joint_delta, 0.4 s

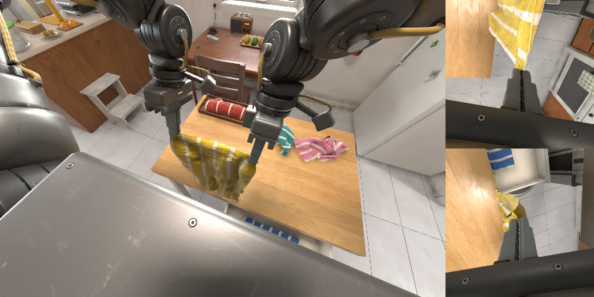R joints 121 1 -91 115 -63 44 124, 299 20 1215, -33 1 -95, -95 0 33, 2. L joints 136 38 -112 139 -63 47 -78, 298 236 1215, -33 0 -95, -95 0 33, 2. Torso joints 838. Base. Camera 114 26 1520, 50 20 -84, 37 -93 0

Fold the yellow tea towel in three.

R454500457485504453456498 L436483474479489429469498 B500500500
